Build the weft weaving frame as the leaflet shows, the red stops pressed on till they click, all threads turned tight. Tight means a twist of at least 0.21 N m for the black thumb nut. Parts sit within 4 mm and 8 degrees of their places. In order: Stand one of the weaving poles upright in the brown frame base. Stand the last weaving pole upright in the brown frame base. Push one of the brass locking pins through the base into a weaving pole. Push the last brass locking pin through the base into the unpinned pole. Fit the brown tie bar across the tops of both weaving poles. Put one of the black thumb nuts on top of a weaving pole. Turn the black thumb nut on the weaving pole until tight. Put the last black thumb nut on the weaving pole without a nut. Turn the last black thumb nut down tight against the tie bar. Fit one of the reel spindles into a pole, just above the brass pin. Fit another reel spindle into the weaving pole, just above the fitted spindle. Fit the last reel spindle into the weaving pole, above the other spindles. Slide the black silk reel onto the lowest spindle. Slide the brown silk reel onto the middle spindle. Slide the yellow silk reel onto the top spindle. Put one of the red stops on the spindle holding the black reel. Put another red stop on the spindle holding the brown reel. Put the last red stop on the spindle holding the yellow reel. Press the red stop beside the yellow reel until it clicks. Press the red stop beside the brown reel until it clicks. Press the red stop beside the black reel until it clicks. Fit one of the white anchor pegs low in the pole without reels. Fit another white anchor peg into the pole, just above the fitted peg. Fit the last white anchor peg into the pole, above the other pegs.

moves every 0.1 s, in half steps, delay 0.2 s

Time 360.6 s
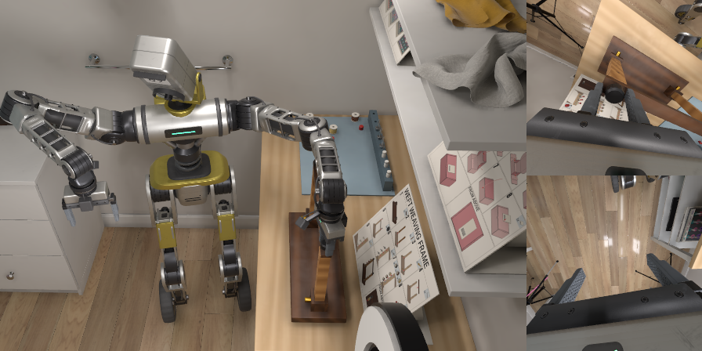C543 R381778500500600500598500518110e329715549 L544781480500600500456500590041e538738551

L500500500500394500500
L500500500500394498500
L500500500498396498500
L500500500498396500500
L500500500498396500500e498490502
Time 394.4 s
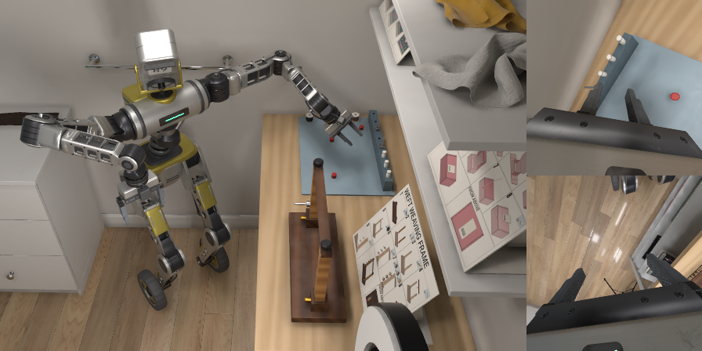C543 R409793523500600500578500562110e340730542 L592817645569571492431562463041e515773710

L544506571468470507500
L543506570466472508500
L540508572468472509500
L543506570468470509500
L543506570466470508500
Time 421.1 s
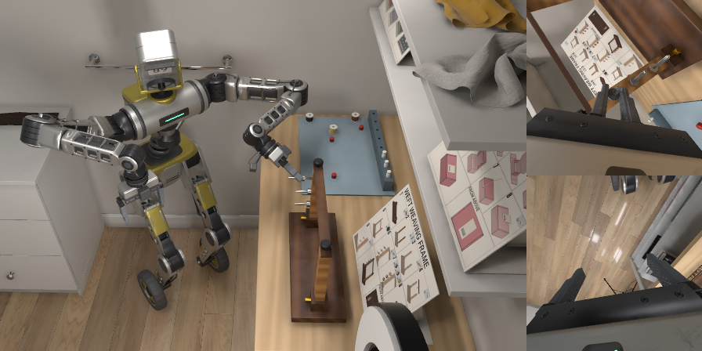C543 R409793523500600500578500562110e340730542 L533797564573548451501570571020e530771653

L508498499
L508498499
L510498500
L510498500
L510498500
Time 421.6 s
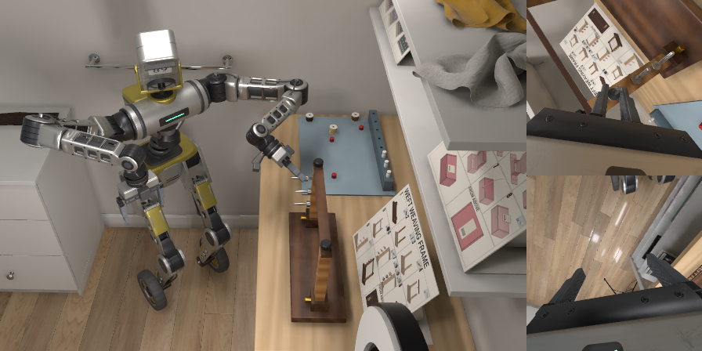C543 R409793523500600500578500562110e340730542 L535797564572548451501570571020e530771655

L510498500
L510498500
L498500500
L494498501
hold
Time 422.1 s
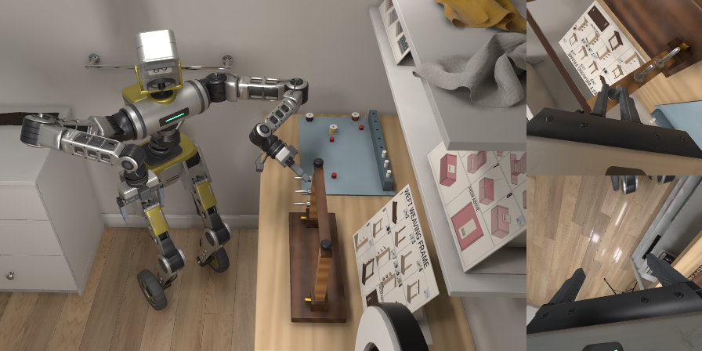C543 R409793523500600500578500562110e340730542 L537797564573548451501571571020e530771655

hold
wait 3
L504498501
L508498501
L510498500
L510498500
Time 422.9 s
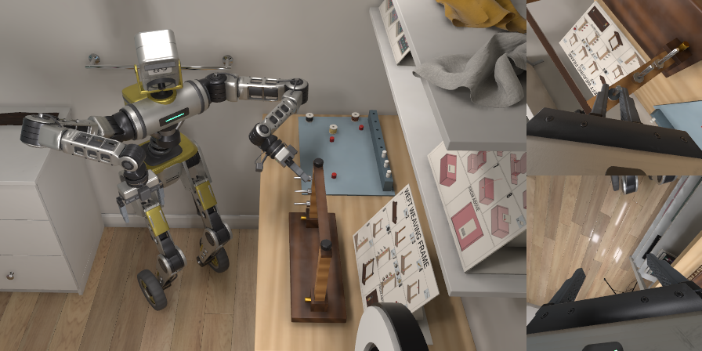C543 R409793523500600500578500562110e340730542 L538797564572548451501570571020e530771656

L508498499
hold
hold
L500500500
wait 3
L500498500
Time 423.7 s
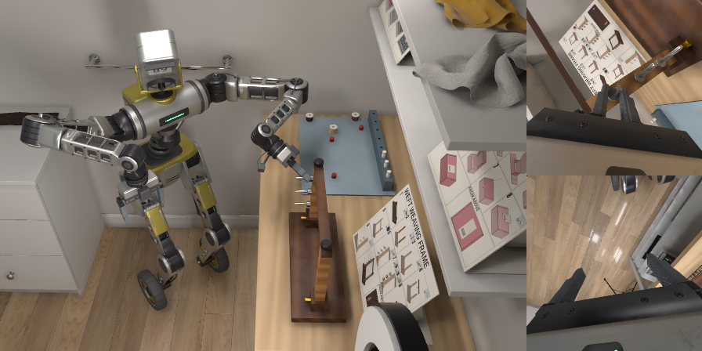C543 R409793523500600500578500562110e340730542 L539797564572548451501570571020e530772656

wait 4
L500500500500500500534
hold
hold
hold
L498502502
L494500501
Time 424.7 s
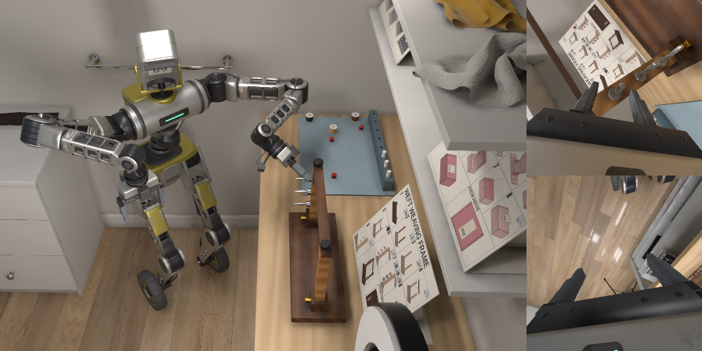C543 R409793523500600500578500562110e340730542 L539797564572548451501571571054e530771656

L483496503
L466494506
L454494508
L446492509
L449494511498496502500
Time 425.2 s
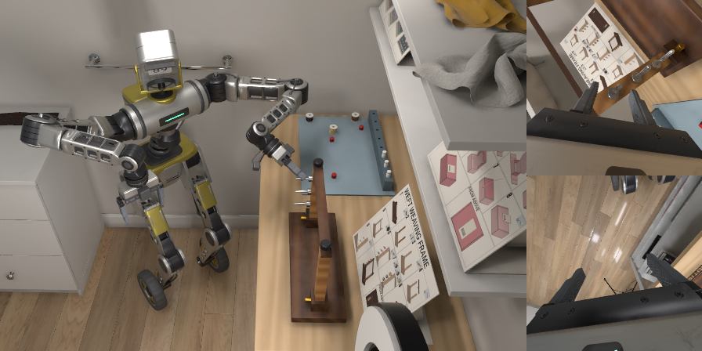C543 R409793523500600500578500562110e340730542 L532796565572548451501570571054e530771654

L464498518495492503500
L484504524493486505500
L505510527490480508500e501494504
L523514532486476512500e503488519
L532516536483472513500
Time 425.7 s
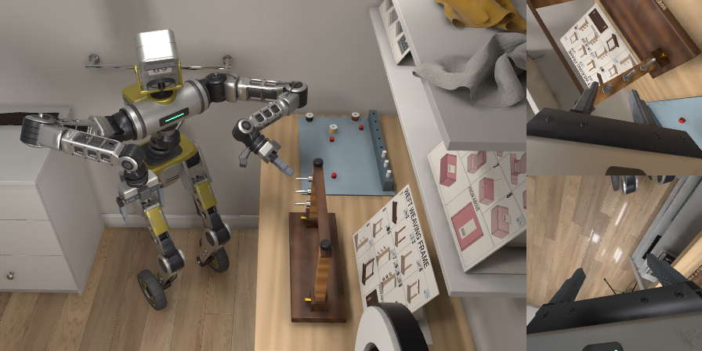C543 R409793523500600500578500562110e340730542 L524796570575549456491574567054e529771650

L536518537483472513500
L538518537483470513500
L536518537483470513500
L534520536483472513500
L536520539481472513500
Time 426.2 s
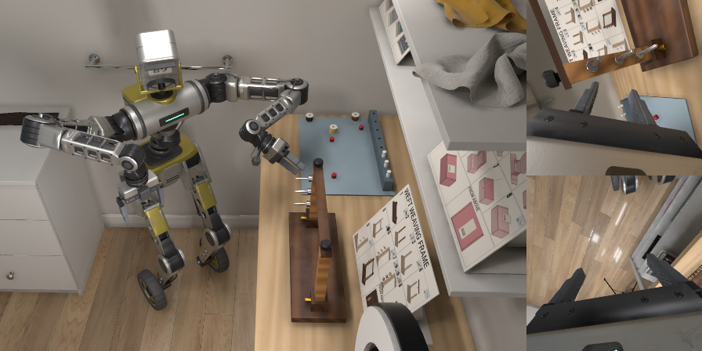C543 R409793523500600500578500562110e340730542 L534801581579552469465581548054e530773658

L536518537481470513500
L534518536483470513500
L534518536483470513500
L534520538483472513500
L534520536483472513500
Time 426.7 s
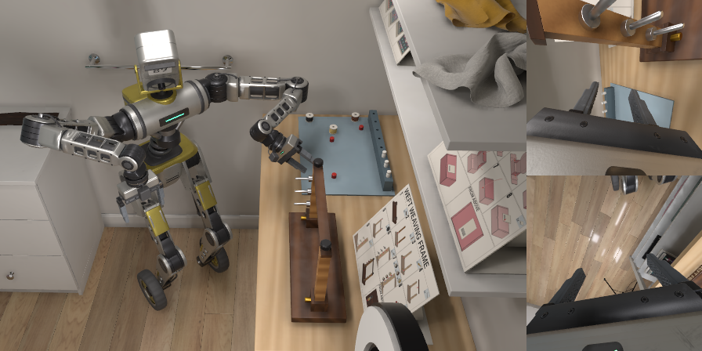C543 R409793523500600500578500562110e340730542 L543807591579558482445581521054e530777667

L534520536483472513500
L534518536483470513500
L534518536483470513500
L533520534484472511500
L531520534484474511500
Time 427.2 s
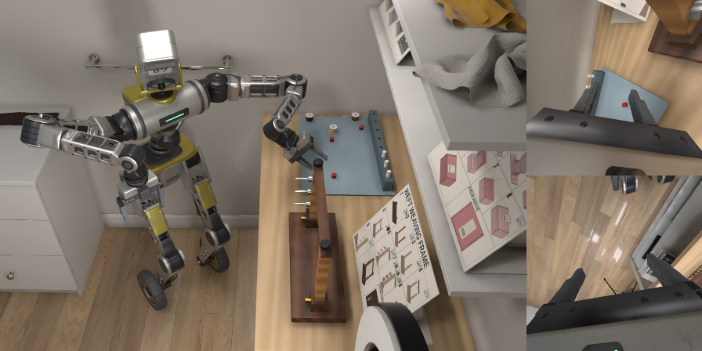C543 R409793523500600500578500562110e340730542 L552811601575565492434575494054e530778674

L527516531486476512500
L520512524488480508500
L514508515493488505500
L509504508495494503500
hold
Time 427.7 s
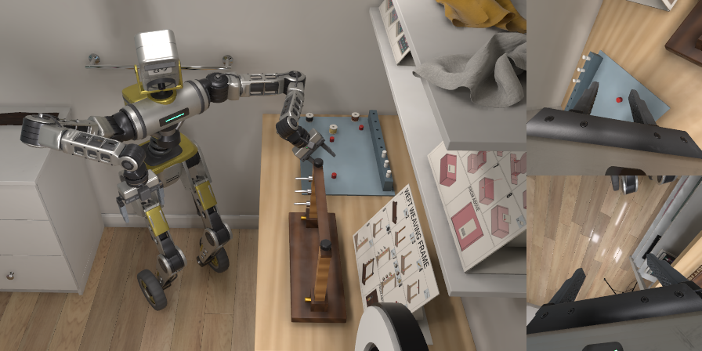C543 R409793523500600500578500562110e340730542 L559816609570572499432566468054e528779681

hold
hold
L501502506500496500500
L503504517496488499500
L507508532492478499500
L509512544490470498500
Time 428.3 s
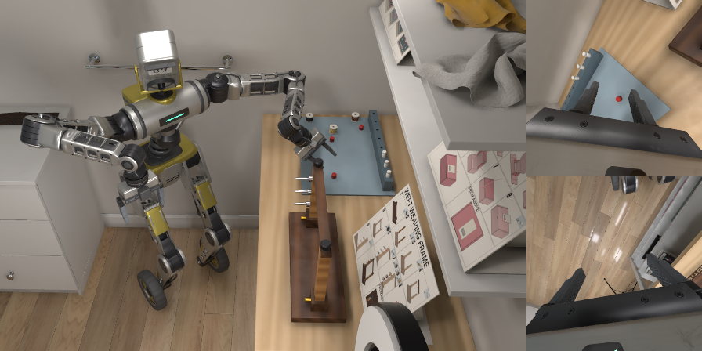C543 R409793523500600500578500562110e340730542 L560816610569572501433565465054e528779682

L510514557488462498500
L511516565486458498500
L511518567486456498500
L511518565486456500500
L511518567484456499500
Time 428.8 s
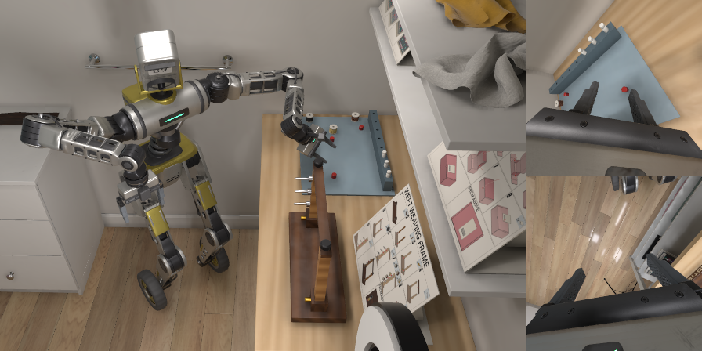C543 R409793523500600500578500562110e340730542 L563821627568572518453560435054e526780689

L511518567484456497500
L511518565486456498500
L511518565486454498500
L509518565486454498500
L509520565486456498500
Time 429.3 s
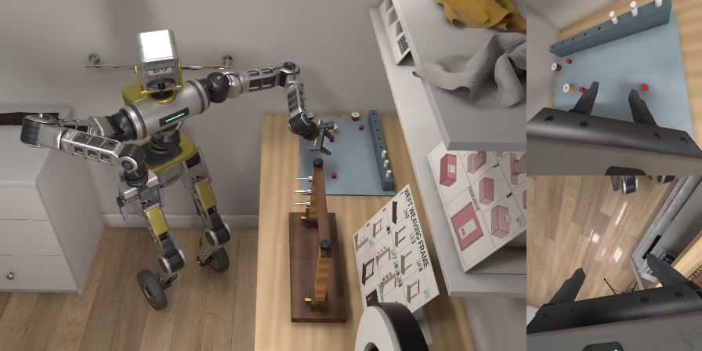C543 R409793523500600500578500562110e340730542 L566826645558574534488549414054e523778697

L509520565484456497500
L509518565484456499500
L507518562486456500500
L507518562486456498500
L507518562486456498500
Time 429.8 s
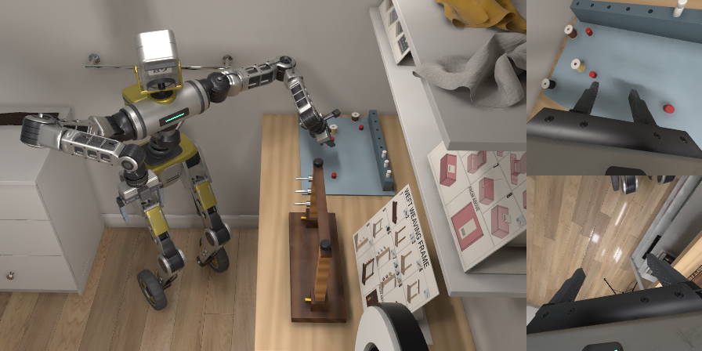C543 R409793523500600500578500562110e340730542 L568831663542579545527536411054e519776705

L505516562486456498500
L500514559490456496500
L496510556495456493500
L491504551499456492500
L485502550503454492500
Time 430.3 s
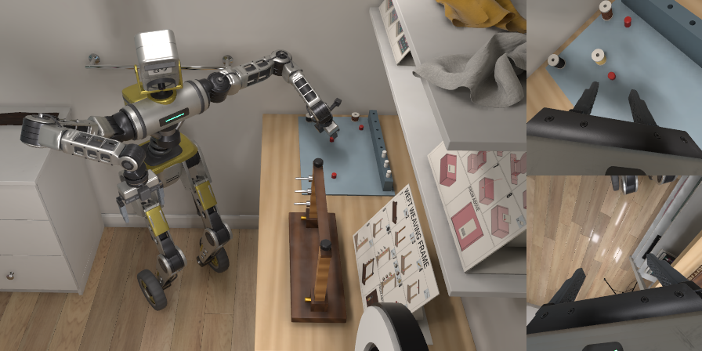C543 R409793523500600500578500562110e340730542 L568835680525582551564525427054e515773710

L483500550505454493500
L484500548508454491500
L484500548506454491500
L484500548506454491500
L482500548505454493500
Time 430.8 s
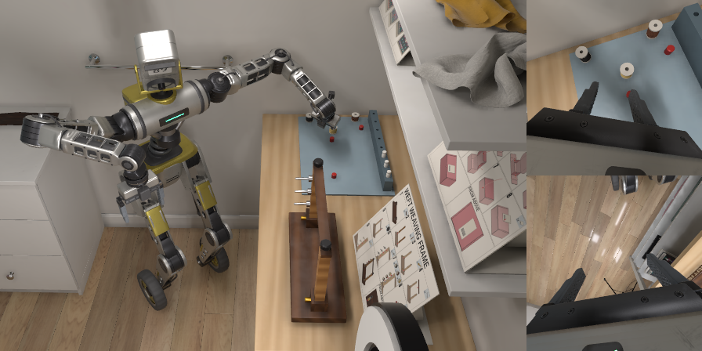C543 R409793523500600500578500562110e340730542 L564835693506579562591521463054e514772711

L482500546505456493500
L482500546506456491500
L482500546506454491500
L484500546506454491500
L484500544507454493500e497504508
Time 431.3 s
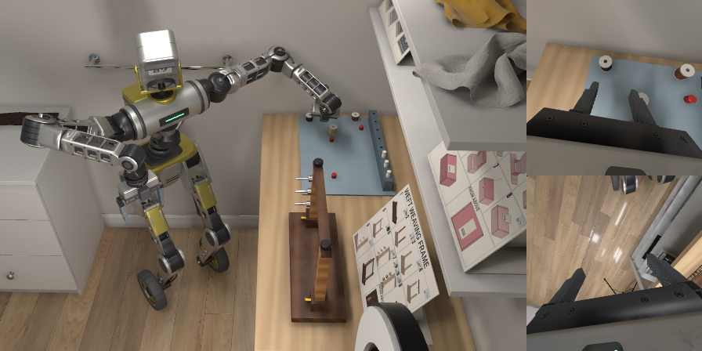C543 R409793523500600500578500562110e340730542 L558835706485576564599514507054e513771713

L482500544507454493500e494504509
L483502542506454491500
L483504542506456491500
L485506540505458493500
L488512534503464492500
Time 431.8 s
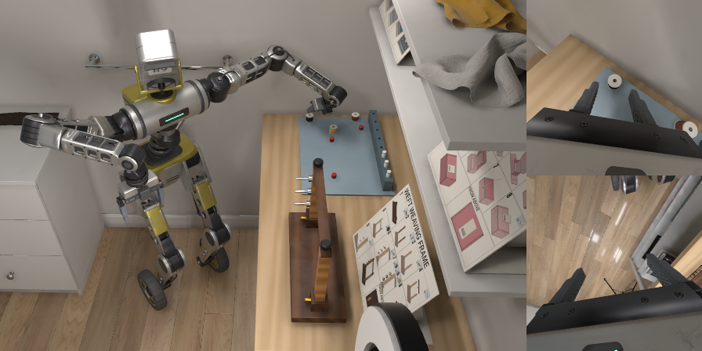C543 R409793523500600500578500562110e340730542 L553836718464574557587505549054e511771714

L492520525503472494500
L493520515503482496500
L497518508
L500510502500498500500
hold
